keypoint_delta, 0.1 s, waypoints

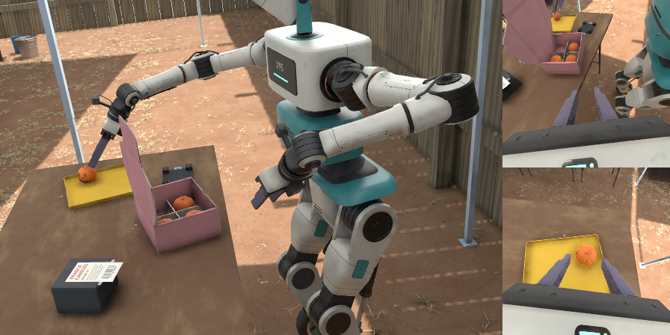R -603 750 1770, -59 81 -5, -7 0 100, 76. L -29 659 1216, -39 72 57, 82 0 57, 39. Base. Camera 1633, -4 42 90, 100 9 0

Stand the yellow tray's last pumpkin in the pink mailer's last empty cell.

R491512499 L501500501499500499499500499 B500500500
